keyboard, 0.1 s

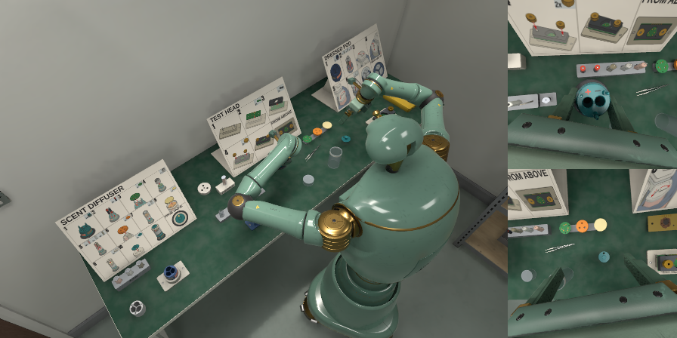R 360 1042 1079, -26 94 23, 67 0 74, 110. L 45 1114 893, -16 90 40, 93 0 37, 53. Base. Camera 2090, -4 79 61, 100 6 0

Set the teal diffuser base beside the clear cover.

L> x10 B -3 8 0.3
